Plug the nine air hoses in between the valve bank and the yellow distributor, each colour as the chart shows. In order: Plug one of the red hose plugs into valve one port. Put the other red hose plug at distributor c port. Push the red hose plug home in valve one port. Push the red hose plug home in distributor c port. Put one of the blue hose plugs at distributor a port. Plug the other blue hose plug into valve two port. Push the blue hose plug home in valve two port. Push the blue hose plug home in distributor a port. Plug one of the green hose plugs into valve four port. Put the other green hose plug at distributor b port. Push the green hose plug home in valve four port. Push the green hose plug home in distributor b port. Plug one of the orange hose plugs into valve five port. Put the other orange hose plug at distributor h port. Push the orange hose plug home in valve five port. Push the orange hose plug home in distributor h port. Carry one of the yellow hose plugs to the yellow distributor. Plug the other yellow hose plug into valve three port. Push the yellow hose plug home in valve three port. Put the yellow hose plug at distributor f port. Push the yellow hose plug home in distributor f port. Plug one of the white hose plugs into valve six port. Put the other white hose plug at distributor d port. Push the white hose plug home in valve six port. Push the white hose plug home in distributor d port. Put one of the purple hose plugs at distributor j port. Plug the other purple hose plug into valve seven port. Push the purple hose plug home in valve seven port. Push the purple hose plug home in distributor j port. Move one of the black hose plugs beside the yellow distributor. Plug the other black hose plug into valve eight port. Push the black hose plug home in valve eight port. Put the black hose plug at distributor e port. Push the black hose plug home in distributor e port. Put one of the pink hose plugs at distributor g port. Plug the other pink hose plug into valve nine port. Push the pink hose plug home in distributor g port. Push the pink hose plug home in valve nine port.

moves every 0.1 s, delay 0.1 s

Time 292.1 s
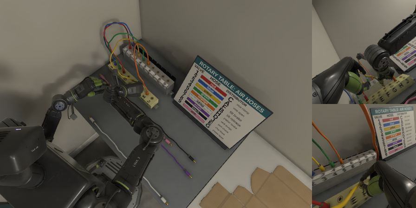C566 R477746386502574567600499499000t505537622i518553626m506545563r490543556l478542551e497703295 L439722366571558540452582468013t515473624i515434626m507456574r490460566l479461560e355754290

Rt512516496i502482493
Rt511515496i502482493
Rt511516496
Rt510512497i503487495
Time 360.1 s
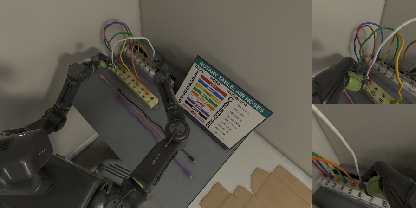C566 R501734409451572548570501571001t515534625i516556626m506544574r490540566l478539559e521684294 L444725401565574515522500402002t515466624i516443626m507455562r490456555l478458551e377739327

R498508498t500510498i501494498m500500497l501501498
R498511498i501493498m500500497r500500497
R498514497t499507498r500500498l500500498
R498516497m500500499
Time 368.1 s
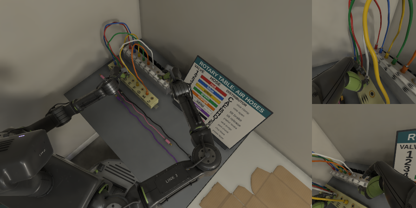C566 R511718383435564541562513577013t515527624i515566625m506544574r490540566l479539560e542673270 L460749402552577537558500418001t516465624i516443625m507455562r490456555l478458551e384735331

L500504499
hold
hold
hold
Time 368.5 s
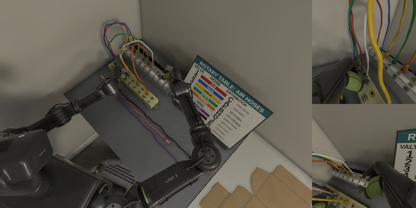C566 R511718383435564541562513577013t515527624i515566625m506544574r490540566l479539560e542673270 L460749402552577537558501418001t516465624i516443625m507455562r490456555l478458551e384735331

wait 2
L499503499t502480492i504521491
L499502500t500501500i500501500
L499500500t500502500i500498500
L499497499t500503500i500496500
L499491498t500505499i500494499m500500502r500501502l500501501
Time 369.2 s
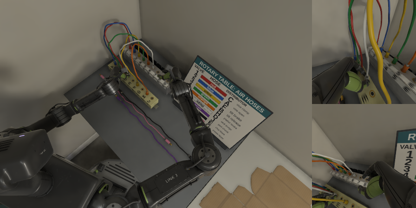C566 R511718383435564541562513577013t515527624i515566625m506544574r490540566l479539560e542673270 L460749402551577537558500418005t516468625i516440626m507455563r490456555l478458551e384735331

L498486497t499505499i499494499m500503504r500503504l501503503
L498490498t499503500i499497500m500500505r500503506l501502506
L498496499t499500500m500500504r500501503l500500504
Lm499498505r500500502l500500503
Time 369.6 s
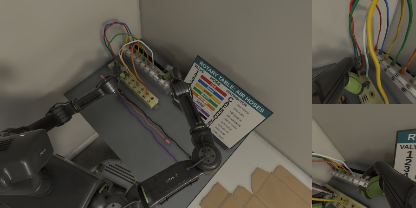C566 R511718383435564541562513577013t515527624i515566625m506544574r490540566l479539560e542673270 L460745402551577537558500418011t515472624i515435625m507456567r490459561l479460556e384734332

Lt500499500m499500506r500500502l500500502
Lt500496500i501505500m500500506r500501505l501501504
L499499501
L499499503t500496500i501506500
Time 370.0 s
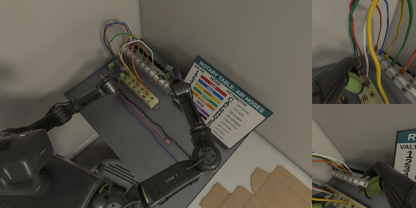C566 R511718383435564541562513577013t515527624i515566625m506544574r490540566l479539560e542673270 L460745402551577537558500418006t515468624i516439626m507456574r490460565l479461559e384734332

L499498502t500497500i500505500
Lt500497500i500505500
Lt500497500i501506500
Lt500496500i501506500
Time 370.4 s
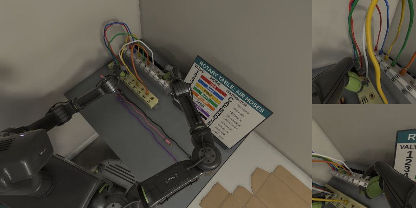C566 R511718383435564541562513577013t515527624i515566625m506544574r490540566l479539560e542673270 L460745403552577537558500418001t515466624i516444626m507456574r490460566l479461560e384734332

Lt500496499i501506498
L499501499t502483495i503518493m500500497r500499498l500500498
L499503499t503472489i505528486r500500497
L499505498t503469486i505531484m500500497l501500497
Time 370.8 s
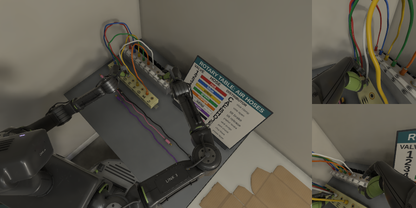C566 R511718383435564541562513577013t515527624i515566625m506544574r490540566l479539560e542673270 L460745403552577537558500418000t516464624i518446626m507456572r490459564l479461558e384734332

L499508498500500500500i505531484m500500497r500500497
L499512498m500500497r500500497l501499497
R499500500 L498514498m500500497
L498517498m500500497r500500497l500500498e496502499
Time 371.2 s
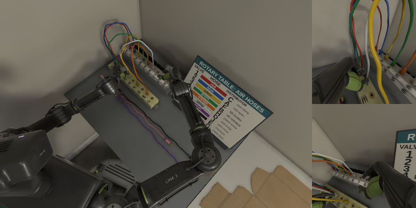C566 R511718383435564541562513577013t515527624i515566625m506544574r490540566l479539560e542673270 L460746402553576538558501418000t515464624i517447626m507456569r490460561l479460555e384735331

L497519499m500500497l500500498
L497518500
L497518499m500500497r500499498l500499498
hold
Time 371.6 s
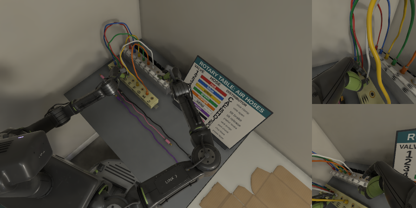C566 R511718383435564541562513577013t515527624i515566625m506544574r490540566l479539560e542673270 L460747402553575539558501418000t518463624i517447626m507456565r490460558l479460553e382735331

Lt501472488m500499498r500499498l500499498
Lt500476490i504525488r500499499
R500500500 L499515499t500479492i504522490
R502500495498500498500 L499510500t498486495i502514494m500501502r500500501l500500501
R505501489496500496500 L499503500t497499498i499499498m500500506r500501506l500501503
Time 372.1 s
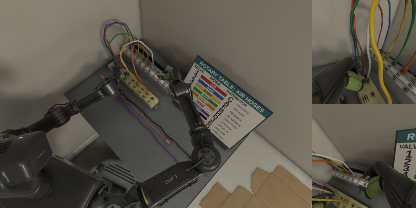C566 R511718382436565541562513577013t515527624i515566625m506544574r490540566l479539560e542673270 L460747402553576539558501418000t518464624i517447626m507455563r490458557l478459551e382735331

R508502483494501494500 L499499500t497508500i498486500m500501510l501502507
R509502478492501492500 L497495498t497509500
R509501476492500491500 L491487491500500499500t498509501i499487500m500501504r500500502
R508501476492500491500 L484479482t499504501i500496500m499500502r500500502l500500502
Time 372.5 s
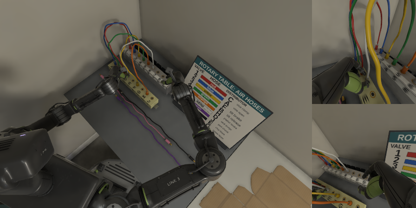C566 R516720373444576533565514575013t515527624i515566625m506544574r490540566l479539560e545669264 L459745401552577537558500418012t515472624i515434625m507456574r490459563l479461558e382735332

R508502476492501491500e502488491 L478472475501500498500t500501500
R509503476492501491500 L475469471502501499500t500499500i500501500r500500502
R510502477492500492500 L478472473502503503500r500500502e484498503
R510503478492500492500 L485478477502506507500e489493508
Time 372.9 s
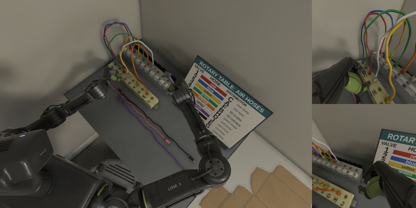C566 R521722363455586524567514573013t515527624i515566625m506544574r490540566l479539560e546665259 L449733389553576538556502417013t515473625i515433625m506456574r491460565l479461559e374736331

R510504478492500491500 L495487486502508511500
R509504477492500491500 L503496493502509514500
R509503477492501491500 L507499496502510515500
R509503477492500492500 L507500497502510515500
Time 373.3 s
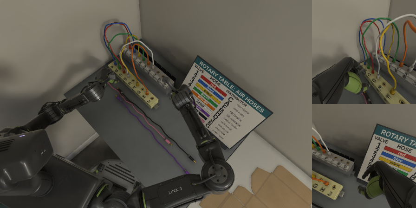C566 R527724352468594514570514570013t515527624i515566625m506544574r490540566l479539560e547662255 L449730385542584534542514411013t515473625i515433625m506456574r491460566l479461559e374733335

R508503478492500492500 L507501497502510515500
R508504477492500491500 L507501496502510515500
R507503477492499491500 L507501496502510514500
R507504477492499491500e500494495 L508501496502510514500
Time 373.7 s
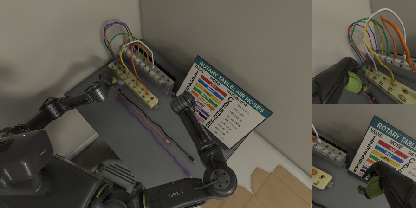C566 R532726342480598503571513569013t515527624i515566625m506544574r490540566l479539560e548661251 L452731383527591530524524406013t515473625i515433625m506456574r491460566l479461559e377728339

R507504478493499491500e500494495 L509501496502510515500
R507503478493499491500 L509502496502510515500
R507504477492499491500 L509502496502509514500
R507505477492500491500 L509502496501509515500e511488508
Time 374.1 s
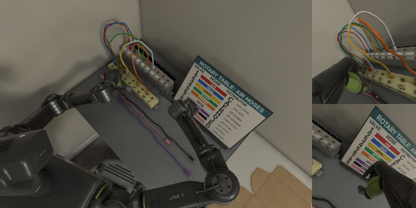C566 R536729332494599491572510569013t515527624i515566625m506544574r490540566l479539560e548659248 L456733382510595530503530405013t515473625i515433625m506456574r491460566l479461559e381724342

R507504478493500491500 L509502496501509515500e511487507
R507504478493499491500 L509502496502509514500e511490505
R505503482494499493500 L507502496502508511500
R503502487495500495500 L504501497501505508500
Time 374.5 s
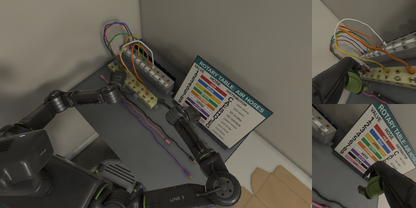C566 R540731322507598482572508569013t515527624i515566625m506544574r490540566l479539560e548659246 L460734380493595532484530406013t515473625i515433625m506456574r491460566l479461559e385720344

R501500494497500497500 L501500498500503504500
R499499498
hold
hold
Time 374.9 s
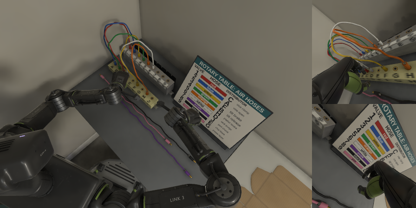C566 R541731321509597479573508568013t515527624i515566625m506544574r490540566l479539560e548659246 L461734380491594532480530407013t515473625i515433625m506456574r491460566l479461559e386719344

B499501500
B493506500
B481515500
R495497498 B470524500
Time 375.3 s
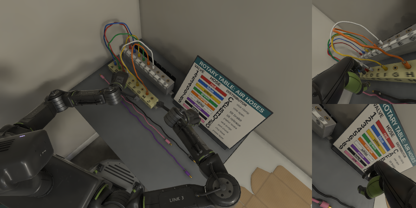C566 R538732319508597479573509568013t515527624i515566625m506544574r490540566l479539560e544659243 L458735379490594532480529407013t515473625i515433625m506456574r491460566l479461559e381719342

B463530500
B461532500
B464529500
B473521500
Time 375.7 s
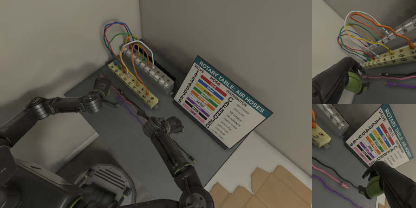C566 R516730308510597479573507568013t515527624i515566625m506544574r490540566l479539560e525659234 L436734368491594532480530407013t515473625i515433625m506456574r491460566l479461559e362719333

L507501502 B486511500
hold
hold
hold
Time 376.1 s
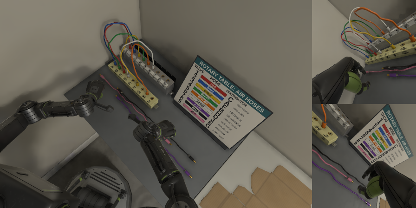C566 R514732307509597479573508568013t515527624i515566625m506544574r490540566l479539560e521659232 L434734367491594532480530407013t515473625i515433625m506456574r491460566l479461559e359719331

hold
hold
hold
hold
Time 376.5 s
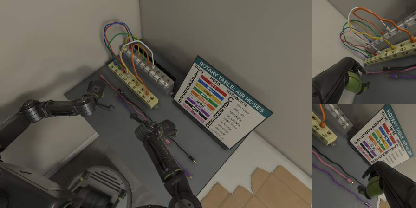C566 R513731307509597479573508568013t515527624i515566625m506544574r490540566l479539560e521659232 L433734366491594532480530407013t515473625i515433625m506456574r491460566l479461559e359719331

hold
hold
R500499498
R505500490500498499500e504510487 L500499499500503503500
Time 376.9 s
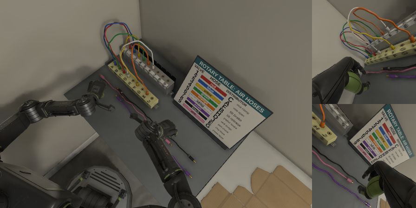C566 R514731307509597479573508568013t515527624i515566625m506544574r490540566l479539560e521659232 L434734367491594532480530407013t515473625i515433625m506456574r491460566l479461559e359719331

R513502480499496498500e506516475 L502500499500506507500
R522504471498495497500 L505501499500509510500
R527506465498494497500 L507502499500510512500
R527508464497494495500 L507502499501511513500
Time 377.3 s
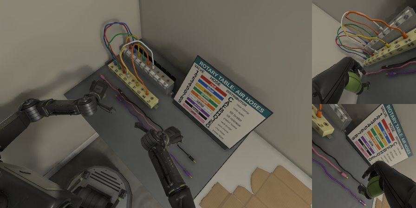C566 R524734295514596478567507573013t515527624i515566625m506544574r490540566l479539560e523666216 L436735367481592533464525410013t515473625i515433625m506456574r491460566l479461559e361716332

R525509466495495493500 L507502499501512513500
R519511472493498490500 L507502500500511513500
R513513479491501488500e501511498 L508505500500511513500
R510514483490503487500e502508509 L510508502502510513500
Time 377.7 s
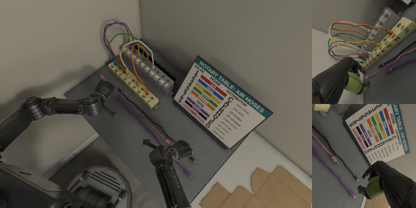C566 R534739282528591469565505575013t515527624i515566625m506544574r490540566l479539560e523672207 L439736366469587538445516418013t515473625i515433625m506456574r491460566l479461559e365712333

R509514485490504487500e502506516 L512512502503509514500
R508513486490504486500e503507516 L515516501504508515500
R508514485490504486500e503510516 L517520501505508514500
R507518485491504487500e502509519 L517523501505508514500
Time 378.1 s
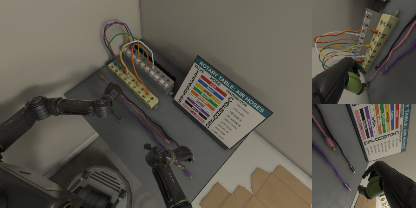C566 R539745275544577454571502571013t515527624i515566625m506544574r490540566l479539560e524675214 L446744368456576547432506427013t515473625i515433625m506456574r491460566l479461559e374710331

R506521487492503489500 L515525502504507513500
R503522492495502493500 L509525501503504507500
R500521497 L502523500
R498512500 L498514499
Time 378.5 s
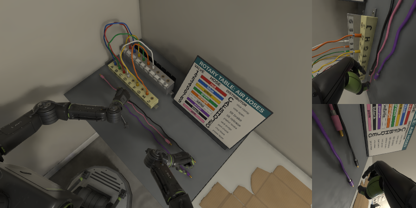C566 R541754271550568447573500568013t515527624i515566625m506544574r490540566l479539560e524678219 L451753369449568553427500431013t515473625i515433625m506456574r491460566l479461559e380712327

R498502500500500500500
hold
L499499499
R499500499i500501500 L499501500500501500500t500499500
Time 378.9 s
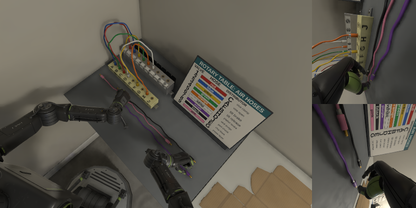C566 R541756272550568447573500568013t515527624i515566625m506544574r490540566l479539560e524680221 L450756369450568553427500431013t515473625i515433625m506456574r491460566l479461559e380714326

R499507496500501500500t500506499i500496499m500500499r500500499l500500499 L498507501t500494499i500504499m500500499r500500499
R498513492500502500500t500502500i500499500m500499500r499500500l500499500e499511500 L497513501500502500500t500499500i500502500m501500500r499500500
R498513494t501507499i501494499m500499499r500500499l500500499e499511501 L497514500t500495499i500504499m500500499
R499510497t501513496i502487496m500500497r500500497l500500497e499507504 L498511500t500501500i500498500m500500501
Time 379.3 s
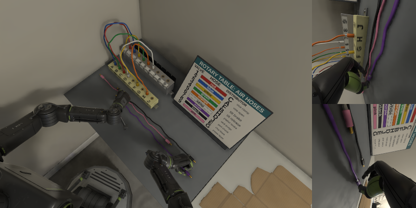C566 R541760269549568445574500567009t515530624i515564625m507544574r490540566l479539559e524682221 L450760369451568554426500433009t515470624i516436625m506456574r490460566l479461559e379715326

R499507500t500502500i500499500m499500500r500500501l501500500 L499508500t500502500i500499500
R498505500t499494502i499506502m500500501l500500501 L499505499
Rt501492502i499507502m500500502r500500502 L498505499i500498501
R500502500i499506502
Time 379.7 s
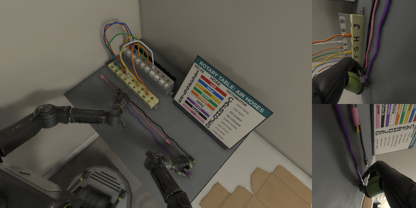C566 R541763269549568446574500567007t514531624i516562625m506543574r490540566l479539559e524684222 L450762369451568555426501433009t515471624i515436624m506456575r490460566l479461559e379716325

Rt501496501i499506502 Li500498502
Rt501497501
Ri499507502 Li500497501
Rt501506500i500498501 L499505499t500496500i500505500
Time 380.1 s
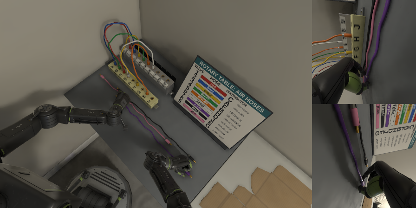C566 R541763270549568446574499567010t514528625i515562625m506543574r490540566l478539559e524684223 L450762369452568555426501433010t515471624i515437626m506456575r490460566l479461559e379716325

R501501499i500496500 L500503497i501506500
Rt501508500i501494500 L500501495t500495500
R500501498t501507500i501493500 L500501495t500496500i501509499
Rt501505499i501496499 Lt500496500i501508499
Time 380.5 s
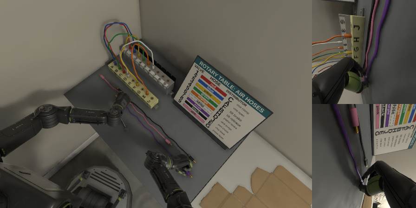C566 R541763270549568446574499567003t514533626i516558626m506544574r490540566l478539559e524684222 L450762369451568555426501433004t515467624i515440627m506456575r490460566l479461559e380716325

Rt502520492i503483492m500500498r500500498l500500499 Lt501492498i502512496m500500499
R499501497t504533484i506470483m500500497r500500497l501500497 L499500497t503478491i505526488m500500497r500500497l500500498
R497498499t506537480i508463478m500500497r500500497 L500498496t505465483i508536479l501500497
R496495500m500500497r500500497l501501497 L501495496499500500500t505463481i508536478m500500497
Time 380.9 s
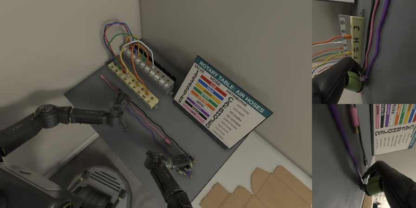C566 R541763270549568446574500567000t514537624i516559626m506544572r490540563l479539557e524684222 L451762368451568555426500433001t515466624i516443626m506456572r490460564l479461558e380716325

R496491501t506534482m500500497r500500497 L501491496i508536479m500500497r500500497l501499497e503494502
R497490501t504527488i506469485m500500497r500500497l500500498 L500490497t504471487i506529486m500500497
R497493501t503519493i504476490m500500497r500500497l500500498 L499493499t503479492i504522491m500500497r500500497l500500498
Rt503515494i503480492m500500497l500500498 Lt503483494i503519493m500500497r500499497l500500498
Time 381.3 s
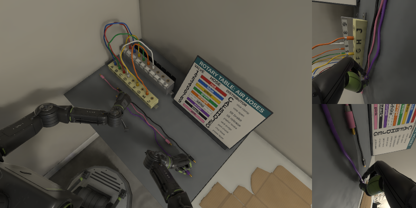C566 R540760270549568446574500567000t514536624i516559626m507544568r490540560l479540554e524683222 L452759367451568554426500433001t514465624i516443626m506456569r490460561l479460555e380715326

Rm500500497r500501497l500501498 Lm500500497l500500498
Rt503517494i503481492m500500497l500501498 Li504520492m500500497r500499497l500499498
hold
R499495500t504518494i503482493m500501498r499501499l500501499 L498495499m500500497r500499498l500499498
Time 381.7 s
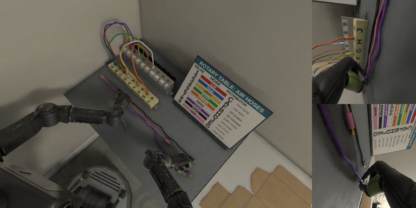C566 R540760271549568446574500567001t514534624i516557625m507544565r490541557l478541552e524683222 L452759367451568554426500433001t514465624i520443626m506456565r490459557l478459552e380715326

R500484502500499500500 L497484499500499499500
R502472507501497501500 L494473499499497499500
R506464515502494502500m500500499r500502499 L489466498498494498500t507483494m500499499r500498499
R511462523503491503500 L484463496497491496500
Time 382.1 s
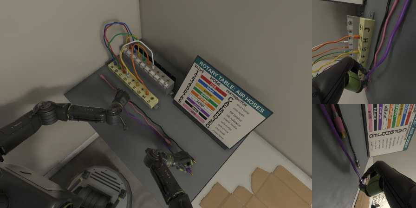C566 R542750274550570449571500571002t514534624i516557625m507545563r490542556l478542551e524679218 L449749366450570551429500430000t512465624i522443626m506456563r490458556l478459551e379712328

R513466529505489506500 L481466495496489493500t508480493i498522490
R513471532506488508500 L480471495495487492500t508476491i499526487e492492507
R513476532507489509500t504522492i504480491 L482477494494488490500t509473488i501530484
R511480530507489510500t504525490i505476489 L484482494494489489500t509468485i504532482
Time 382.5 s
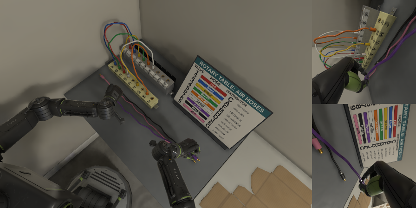C566 R548737289549579464558502581002t514534624i516558625m507545563r490543556l478542551e524675214 L442737363452580537442503419002t515466624i517443626m506455563r490457556l478459551e374709332

R508484525507490512500t505529488i505472487 L486486494493490488500t508464482i507534480
R507487521508492513500t505532485i504469483 L488487495493491487500t504467484i506531483l500499500
R505489517508494513500t506535483i507466481 L490490495494493486500t501472487i505526487m500500499
R504491513508495514500t507537481i508464479 L492492496494494485500t499480492i504519492l500499499
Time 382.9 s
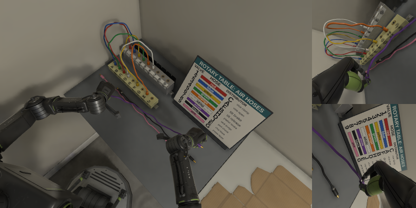C566 R551732300536591478547503588001t514535624i516557625m507545563r490543556l478542551e524674213 L437732361466591523454505411001t521465624i516444626m506455563r490456556l478458551e369712332

R502493511507495515500t506533484i506468482l500500499e500496499 L493493497494495485500t498482494i503517493e486502504
R501494511507496515500t506530487i506471485e500496501 L494495496494495485500t498483494i500519492l501500500e484499506
R501494511507496514500t505527489i505473487e500498503 L495495496494495485500t502483494i495521491e485504502
R501496510507496515500t505522492i504478490 L496496496494496485500t506482494i500519492
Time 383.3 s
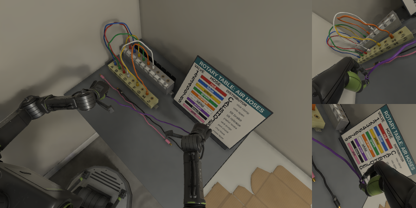C566 R552731305515598489540504592001t514535624i516557625m507545563r490543556l478542551e524672213 L436730359486598513463507407002t515466624i519443626m506455562r490456556l478458550e362713334

R500497510507496515500t504518494i503482493 L497497496494496484500
R498497511507496515500 L498498496494495484500
R497498511506497515500 L499498495495495485500
R496498511506497515500 L499499495495496485500t501481493i503517493m500500501
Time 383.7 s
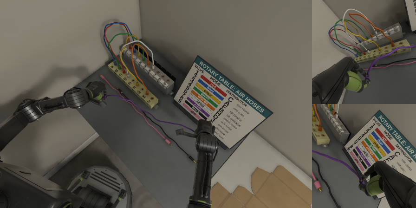C566 R551730311492600499534503594002t515534624i516558626m507545563r490543556l478542550e524673216 L437730357510599505472507404002t520466624i516443626m506455562r490456556l478458550e356720331

R495498510506496516500 L501499495495496484500
R494499511506496516500 L503499494495495484500
R492499511506497515500 L505500493495495484500t499482493i503518493
R486498512506499514500 L504500496495495485500
